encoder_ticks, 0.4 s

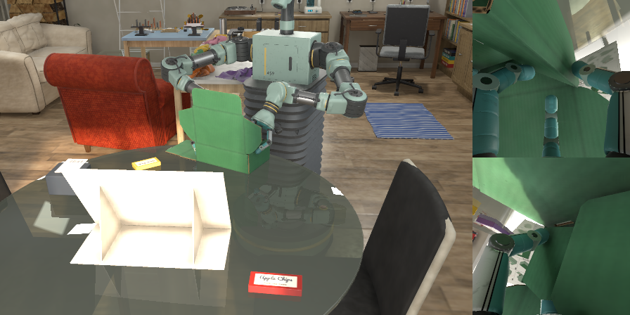R joints 83 38 -110 116 48 -81 30, 575 -152 23, 71 5 -71, -6 100 2, 0, tips 0 -11 145, 4 3 145, -6 1 146. L joints 71 32 -78 116 68 -91 18, 566 62 88, 60 -25 -76, 10 97 -24, 50, tips 0 36 147, 25 -17 145, -29 -17 147. Torso joints 265. Base. Camera 2006 713 762, -82 -40 -41, -44 90 -2
2992,2477,791,3370,2592,1132,2393,0,0,-11,145,4,3,145,-6,1,146,2850,2417,1161,3364,2823,1011,2251,50,0,36,147,25,-17,145,-29,-17,147,265,0,0,2048

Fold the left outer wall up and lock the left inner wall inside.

2980,2475,787,3363,2575,1142,2395,3,0,1,138,-11,-6,134,13,-7,133,2859,2390,1128,3358,2815,952,2267,56,0,36,146,32,-18,147,-31,-18,147,264,0,0,2048
